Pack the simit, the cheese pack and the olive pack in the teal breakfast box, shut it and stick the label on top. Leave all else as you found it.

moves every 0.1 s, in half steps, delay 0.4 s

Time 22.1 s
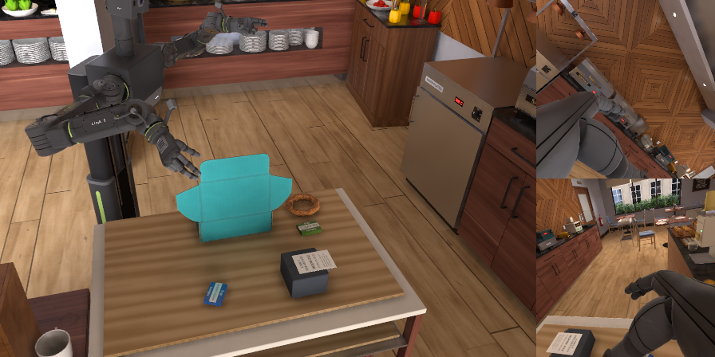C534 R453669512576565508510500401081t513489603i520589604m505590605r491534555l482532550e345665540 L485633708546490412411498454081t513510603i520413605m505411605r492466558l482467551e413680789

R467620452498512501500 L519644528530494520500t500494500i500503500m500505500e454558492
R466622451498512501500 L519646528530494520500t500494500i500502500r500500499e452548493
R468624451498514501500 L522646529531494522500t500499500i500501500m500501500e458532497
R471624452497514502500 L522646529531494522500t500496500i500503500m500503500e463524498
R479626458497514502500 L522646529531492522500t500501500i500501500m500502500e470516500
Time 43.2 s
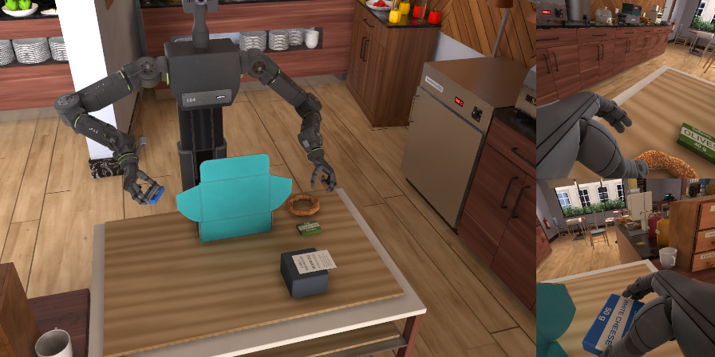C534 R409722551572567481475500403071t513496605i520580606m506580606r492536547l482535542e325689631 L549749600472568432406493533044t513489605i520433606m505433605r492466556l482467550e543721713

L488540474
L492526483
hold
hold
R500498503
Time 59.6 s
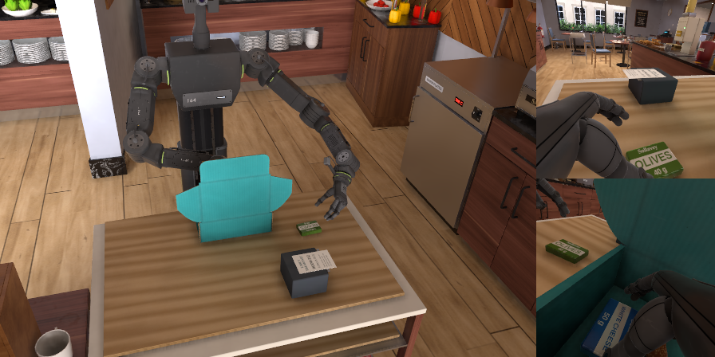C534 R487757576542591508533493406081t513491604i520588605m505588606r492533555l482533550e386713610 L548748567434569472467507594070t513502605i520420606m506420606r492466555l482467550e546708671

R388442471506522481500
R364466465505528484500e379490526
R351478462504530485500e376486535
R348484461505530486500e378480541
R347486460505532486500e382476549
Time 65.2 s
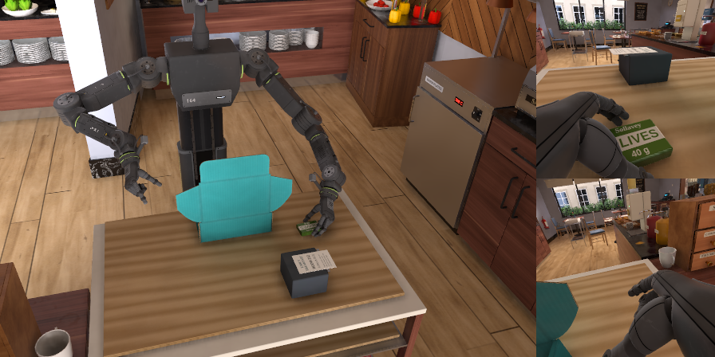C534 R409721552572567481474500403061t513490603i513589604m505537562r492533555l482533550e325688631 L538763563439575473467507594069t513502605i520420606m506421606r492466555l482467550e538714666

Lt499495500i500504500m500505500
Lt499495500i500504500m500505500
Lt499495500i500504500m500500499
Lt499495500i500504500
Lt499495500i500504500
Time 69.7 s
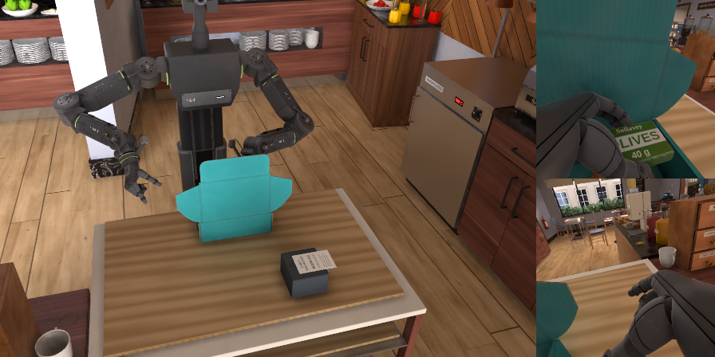C534 R409721552572567481474500403061t513490603i513589604m505537562r492533555l482533550e325688631 L464733569430568477474507596048t513492605i520432606m506432605r492465547l482465543e531718663

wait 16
Lt503484498r500499500
hold
hold
hold
hold
Lt500484499
hold
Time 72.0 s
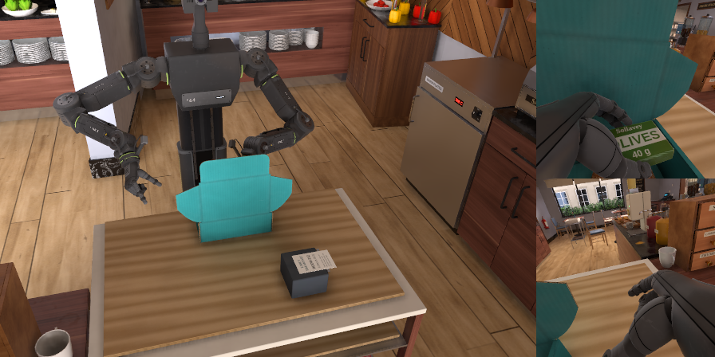C534 R409721552572567481474500403061t513490603i513589604m505537562r492533555l482533550e325688631 L464733569430568477474507596048t515492605i520432606m506432605r492464547l482465543e531718663

hold
hold
hold
hold
hold
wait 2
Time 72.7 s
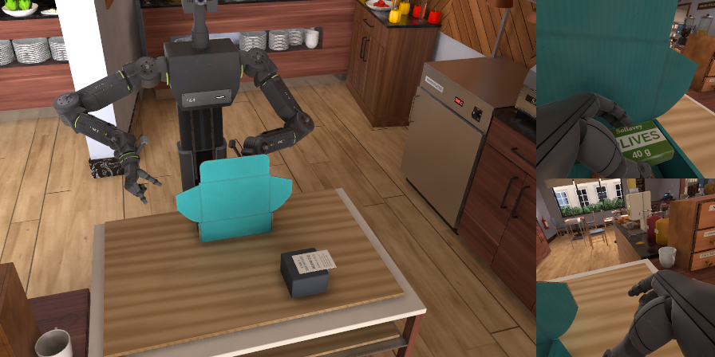C534 R409721552572567481474500403061t513490603i513589604m505537562r492533555l482533550e325688631 L464733569430568477474507596048t514492605i520432606m506432605r492464547l482465543e531718663

L502502503
L500522503499500496500
L496546501501500492500t500484498
L493572500502498486500
L490586500505498484500
L493586500504498485500
L498576501503498488500
L504564505
L509548506
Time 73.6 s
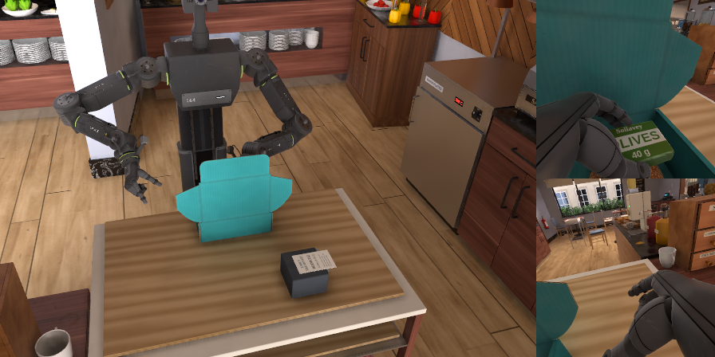C534 R409721552572567481474500403061t513490603i513589604m505537562r492533555l482533550e325688631 L463741568434572477474507596048t514492605i520432606m506432605r492464547l482465543e529720663

L506530505
L505516504
hold
hold
hold
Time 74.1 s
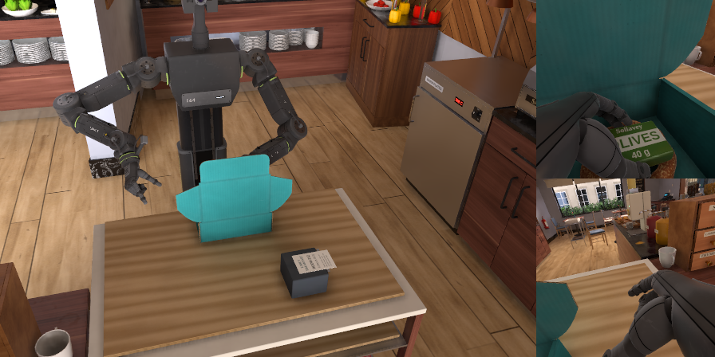C534 R409721552572567481474500403061t513490603i513589604m505537562r492533555l482533550e325688631 L463755568439576478474507596048t513492605i520432606m506432605r492464547l482465543e525724665

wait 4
Rt500507501i500492501 Lt500489499i499507499m500504499
Rt500513501i500486501 Lt500497500i500502500m500501500
Rt500515501i500484501 L502496503t500501500i500499500m500499500
Rt500512500i500486500 Lt500501500i500498500m500498500
Rt500512500i500488500 Lt500501500i500498500m500498500
Rt500506500i500495500 Lt500502500i500497500m500497500
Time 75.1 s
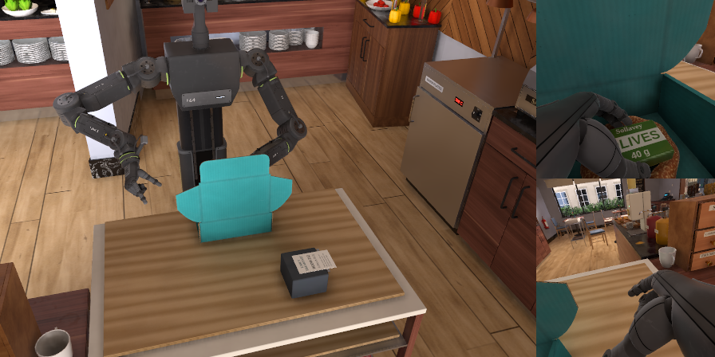C534 R409721552572567481474500403058t513491604i513587604m505537562r492533555l482533550e325688631 L464757568439576478474507596048t513492605i520432606m506432605r492464547l482465543e525725665

Rt500505500i500496500 Lt500506500i500493500m500493500r500500501l500500501
Rt500503500 Lt500511500i500488500m500488500r500502503l500501503
Lt500514499i500487500m500485500r500502505l501502505
Rt500501500i500499500 Lt500509499r500501503l500501503
Rt500506499i500493499m500500499r500500499 Li500495499l501502503
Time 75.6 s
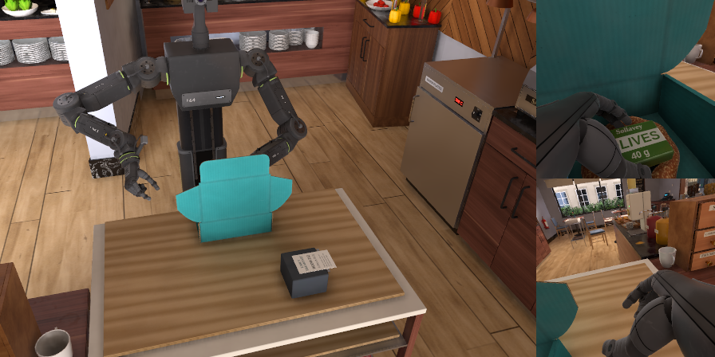C534 R409721552572567481474500403028t513511605i513566605m505537562r492533555l482533550e325688631 L464756568439576478474507596053t513495605i520429606m506429605r492464547l482465543e525725665

Rt500502500i499500500m501500500r500501500 Lr500500502l500501502
R508500507t500506499i500495499m500500499
R530506520501494504500t500499500i500503500m500500501r500500501 Ll500500501
R560514537500486507500 L500498503r500500502l500500501
R593522557500480513500i500503501
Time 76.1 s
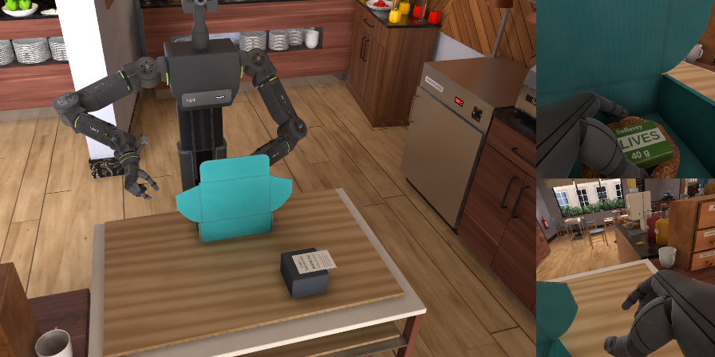C534 R409721552572567481474500403023t513514604i513563605m505537562r492533555l482533550e325688631 L464756568439576478474507596081t513509604i520414605m506413605r492465551l482466547e525725665

R618528571499474516500e552544459 L501492502
R630530580500470517500e564548452 L502470503498502504500r500500501
R638532584500468517500e577552449 L502444503497502510500e520480493
R639532585500468517500e587554449 L504416505495502514500e528474491
R639532585499468518500e597554449 L510398507495502516500
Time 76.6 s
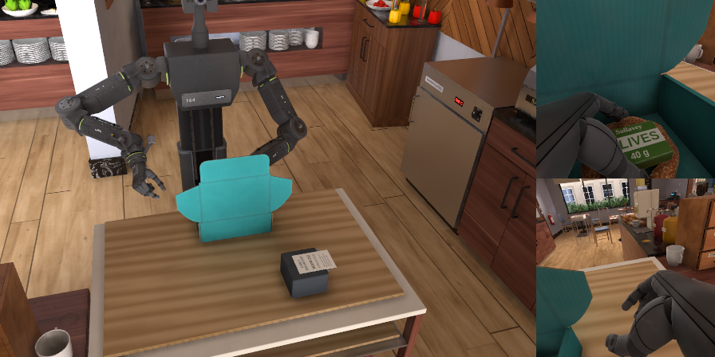C534 R416724556570569485479500402021t513516604i513563605m505537563r492534556l482533550e328691629 L464756568439576478474507596081t513509604i520415606m506413605r492466554l482467550e525725665

R638532587499468518500e607550452 L532392516492504516500
R638534587499470518500e615546456 L556396528488508514500
R637532585500470517500e621540461 L583404540486512511500
R631530581499470516500e619532468 L603414550483512508500
R609524568500474513500 L614420552480514507500
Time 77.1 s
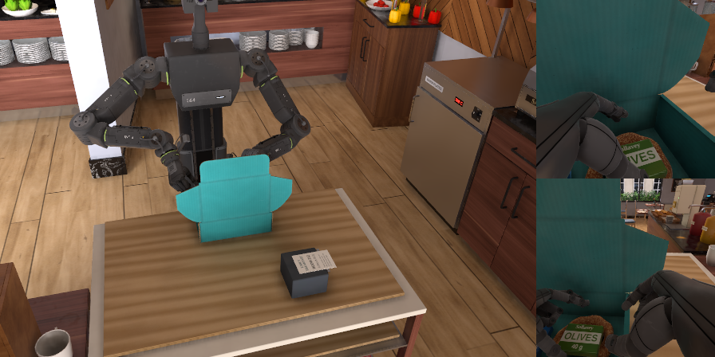C534 R443731572563577499500499400022t513516604i513563605m505537563r492534556l482533550e343702619 L464745568435572477474508596081t513509604i520415606m506413605r492466555l482467550e529721664

R582518553500480510500 L618420547479514506500
R547510532 L618416531479514506500
R520506517 L616410508479514506500
L609406475479514506500
R500500503 L598404451476514505500
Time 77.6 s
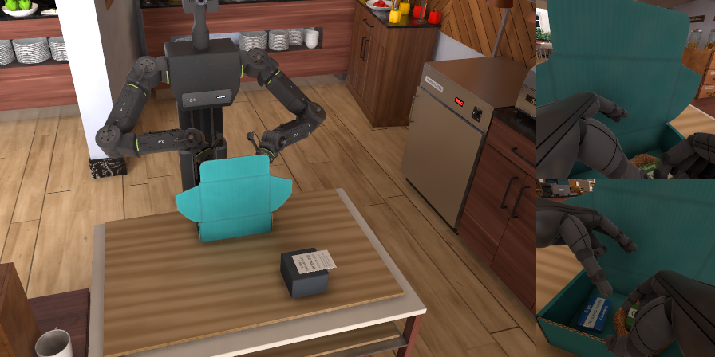C534 R469738588553584511521500402022t513516604i513563605m505537563r492534556l482533550e366710611 L480726575428565475480515597081t513509604i520415606m506413605r492466555l482467550e545711673

L585404433476514505500
L573412428479512506500
L556426438484510505500
L540444453488506504500
L522466473491504502500
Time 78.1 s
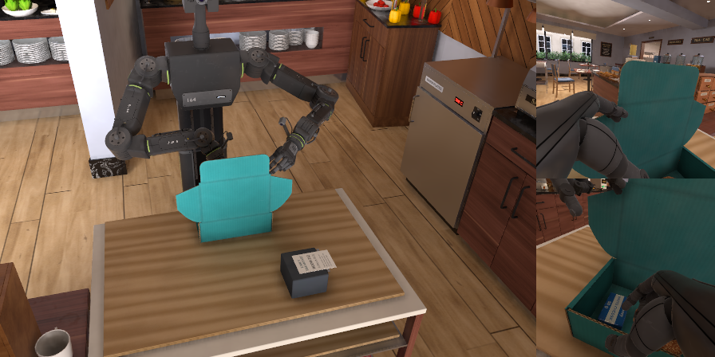C534 R475739593550586513526500403022t513516604i513563605m505537563r492534556l482533550e372711611 L502709575424559474489528595081t513509604i520415606m506413605r492466555l482467550e555698680

hold
hold
hold
hold
hold
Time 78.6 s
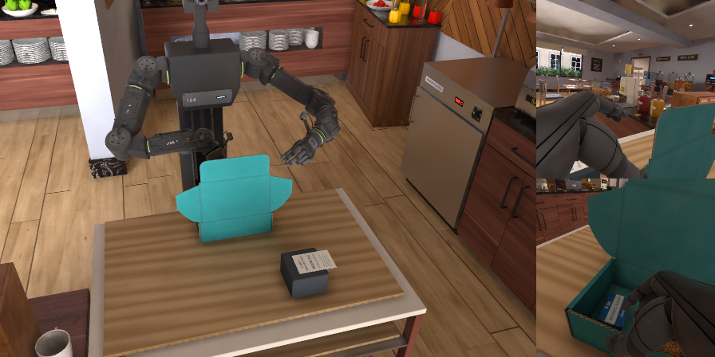C534 R476739592550586514525500403022t513516604i513563605m505537563r492534556l482533550e372711611 L514695563420553473494538592081t513509604i520415606m506413605r492466555l482467550e550698669

L497498502
hold
R497498500 L494496502
hold
hold
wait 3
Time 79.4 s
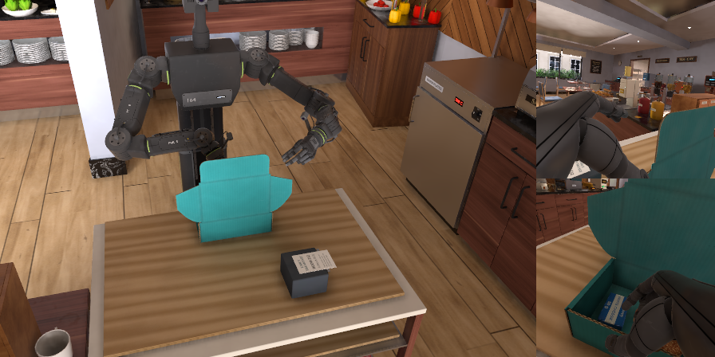C534 R475739592550586514526500403022t513516604i513563605m505537563r492534556l482533550e372711611 L514694563420553473494539592081t513509604i520415606m506413605r492466555l482467550e550698668

Li499497499m499505500
Li497496499m498524495
Lt500501499i495496498m499544479
Li494497499m500542465
Li497498499m499525465
Lm500509481
Li499500500m501502493
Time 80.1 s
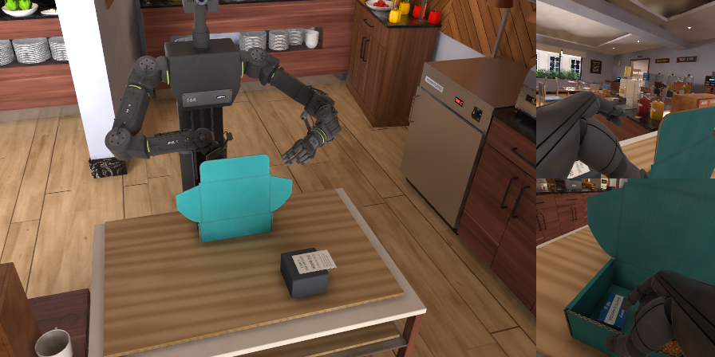C534 R475739592550586514525500403022t513516604i513563605m505537563r492534556l482533550e372711611 L514694563420553473494539592076t513509604i518413605m504428603r492466555l482467550e550698668

Lm501501495
hold
hold
hold
hold
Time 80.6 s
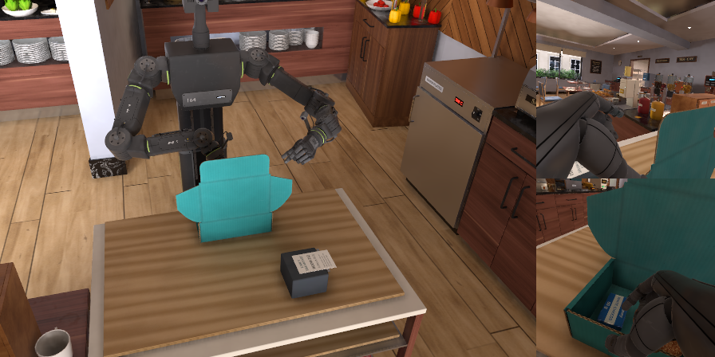C534 R475739592550586514525500403022t513516604i513563605m505537563r492534556l482533550e372711611 L514694563420553473494539592061t513510603i514411604m505463566r492466555l482467550e550698668

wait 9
R497510502498500501500t500501500i500498500 L490500500t500495502i500501501
R495524504t500505500i500495500 L483500498t500488502i500504502
R496534505 L476500495t500490501
R495538504i500495500 L474500495i500505501
R497532502t500503500i500495500 L471498494t499496500i499506500
R497524502t500503500i500495500 L471498494501498502500t499494500
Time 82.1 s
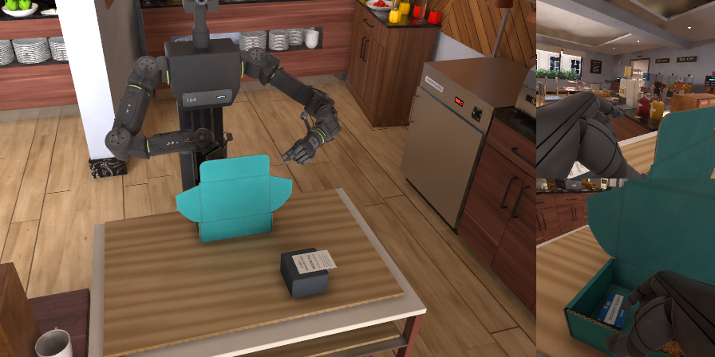C534 R475740592550586513526500403021t513516604i513562605m505537563r492534556l482533550e372711611 L514694562420553473494539592058t513508604i513412604m505464562r492466555l482467550e550698668

Rt500503500i500495500 L472498496t500494500i500504500
R498508501t500503500i500495500 L472498496t500495500i500505500
Rt499504500i500494500 L473498498t500496500i500505500
Rt500504500i501494500 L475498496t500497500i500505500
Rt500504500i501494500 L475498496t500497500i500505500
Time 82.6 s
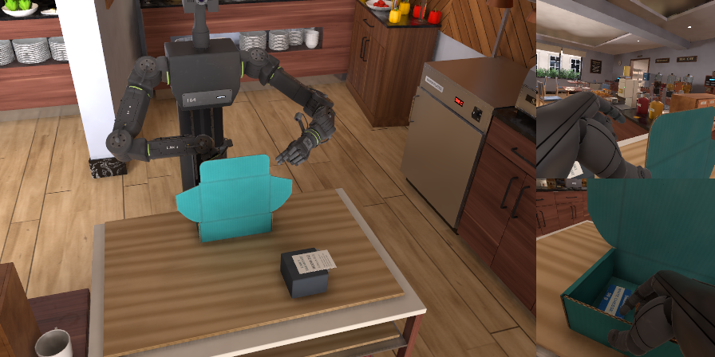C534 R475747592549586513526500403011t513522604i513555606m505537563r492534556l482533550e371714613 L509694561420553472494539592041t512496605i512421605m505464562r492466555l482467550e549698667

Rt500504500i501494499 L475498496i500505500
Rt500504500i501495499 L476498495t500497500i500505500
Rt500504500 L478498497t500496500i500505500
Rt500504500i499500500 L478498497i500505500
R498498504t500501500 L479498498t500496500i500505500
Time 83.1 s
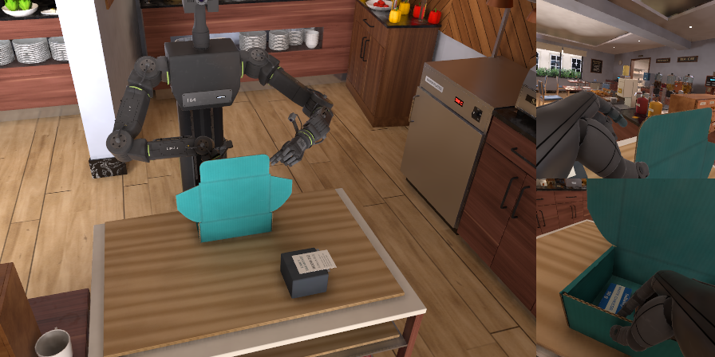C534 R475747592549586513526500403002t513527604i514547606m505537563r492534556l482533550e371715613 L504695560420553472493538592032t512490604i513428605m505464562r492466555l482467550e548698665

Rt501513495i502487494m500500498r500500499l500500499 L480498497t500496500i500505500
Rt503526487i506473484m500500497r500500497l500500498 L482498499t500496500i500505500
Rt505534479i508466475l501500498 L483498498t500496500i500505500
Rm500500497l501500498 L484498499t500496500i500505500
Ri508467476m500500497r500500498l501501498 L487498500t500496500i500505500
